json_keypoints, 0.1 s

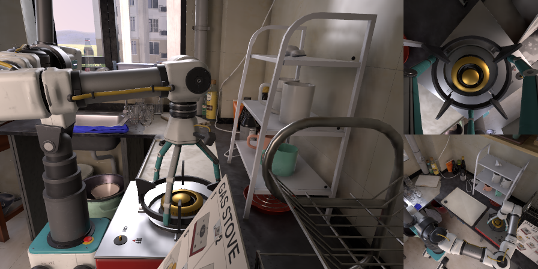R 505 -451 116, 0 -1 -100, -97 -23 0, 175, tips 0 -99 197, 87 51 196, -87 51 196. Base. Camera 511 -1002 465, 6 94 -32, 100 -6 3
{"arm": {"points": [505.8, -450.2, 235.8, 600.4, -429.1, 115.3, 410.6, -473.6, 116.2], "thumb": [0.0, -98.5, 196.6], "index": [87.0, 51.2, 196.0], "middle": [-87.5, 51.3, 196.0]}, "base": [0.0, 0.0, 0.000]}

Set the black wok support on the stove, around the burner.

{"arm": {"points": [506.0, -448.3, 237.2, 599.5, -427.4, 116.7, 411.8, -471.4, 117.7], "thumb": [0.0, -68.0, 203.6], "index": [43.1, 26.0, 205.0], "middle": [-43.5, 27.1, 205.0]}, "base": [0.0, -0.1, 0.000]}
